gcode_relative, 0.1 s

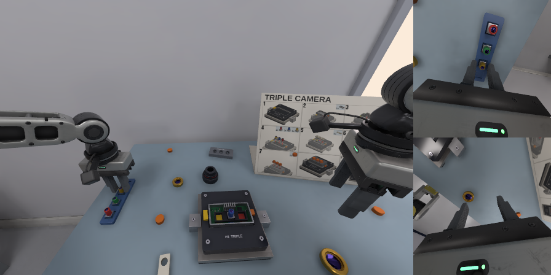R 275 -304 142, 1 0 -100, 83 -55 1, 64. L 444 221 32, 0 0 -100, 7 100 0, 26. Base. Camera 129 -11 386, 85 -10 -52, -12 -99 0

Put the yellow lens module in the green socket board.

T2 G91 G1 X0.0 Y0.0 Z0.0 A0.0 B0.0 C0.0 S0.0
